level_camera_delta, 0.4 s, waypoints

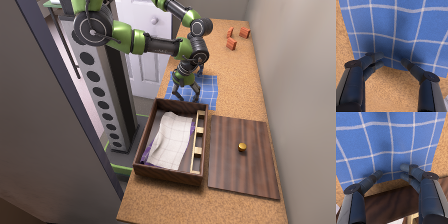R 87 608 635, 23 97 -4, 95 -24 -19, 38, tips 0 -29 145, 12 26 147, -12 26 147. L 125 608 817, 24 97 -5, -95 24 18, 37, tips 0 28 145, 12 -26 146, -12 -26 147. Base. Camera 1451, 0 74 67, 100 0 0

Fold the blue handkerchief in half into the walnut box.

R510508496504500526487t500504501i500500500m500500500 L512508500506501526499t500499500i500500500m500500499 B500500500
